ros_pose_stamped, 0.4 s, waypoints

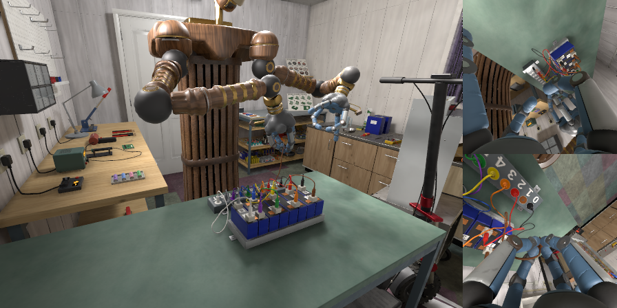R 464 123 237, -6 41 -91, 0 91 41, 6, tips 0 -12 179, 13 1 179, 0 13 179, -13 -1 179. L 473 326 299, 8 -54 -84, 98 17 -1, 24, tips 0 22 163, 146 0 157, 0 -22 163, -146 0 157. Base. Camera 1189 -501 529, -84 42 -33, 45 90 1
right_pose: {position: {x: 0.4641, y: 0.1231, z: 0.2374}, orientation: {x: 0.005, y: -0.977, z: -0.210, w: 0.031}}
right_gripper: {position: 0.0063}
right_thumb: {thumb_x: 0.0000, thumb_y: -0.0124, thumb_z: 0.1791}
right_index: {index_x: 0.0126, index_y: 0.0010, index_z: 0.1793}
right_middle: {middle_x: -0.0005, middle_y: 0.0135, middle_z: 0.1787}
right_ring: {ring_x: -0.0135, ring_y: -0.0005, ring_z: 0.1788}
left_pose: {position: {x: 0.4730, y: 0.3261, z: 0.2986}, orientation: {x: 0.615, y: 0.736, z: -0.187, w: 0.213}}
left_gripper: {position: 0.0242}
left_thumb: {thumb_x: 0.0000, thumb_y: 0.0218, thumb_z: 0.1630}
left_index: {index_x: 0.1457, index_y: 0.0000, index_z: 0.1573}
left_middle: {middle_x: 0.0001, middle_y: -0.0220, middle_z: 0.1629}
left_ring: {ring_x: -0.1463, ring_y: -0.0001, ring_z: 0.1570}
base: {forward: 0.0000, left: 0.0000, turn_left: 0.000}

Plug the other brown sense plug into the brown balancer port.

right_pose: {position: {x: 0.4486, y: 0.1103, z: 0.1891}, orientation: {x: 0.246, y: -0.966, z: -0.077, w: -0.004}}
right_gripper: {position: 0.0000}
right_thumb: {thumb_x: -0.0005, thumb_y: 0.0063, thumb_z: 0.1677}
right_index: {index_x: -0.0147, index_y: -0.0006, index_z: 0.1609}
right_middle: {middle_x: -0.0004, middle_y: -0.0144, middle_z: 0.1598}
right_ring: {ring_x: 0.0138, ring_y: 0.0000, ring_z: 0.1603}
left_pose: {position: {x: 0.4931, y: 0.4298, z: 0.2616}, orientation: {x: 0.642, y: 0.763, z: -0.047, w: 0.060}}
left_gripper: {position: 0.0241}
left_thumb: {thumb_x: 0.0000, thumb_y: 0.0223, thumb_z: 0.1630}
left_index: {index_x: 0.1453, index_y: 0.0000, index_z: 0.1578}
left_middle: {middle_x: 0.0000, middle_y: -0.0227, middle_z: 0.1626}
left_ring: {ring_x: -0.1455, ring_y: -0.0001, ring_z: 0.1576}
base: {forward: -0.0001, left: 0.0000, turn_left: 0.000}
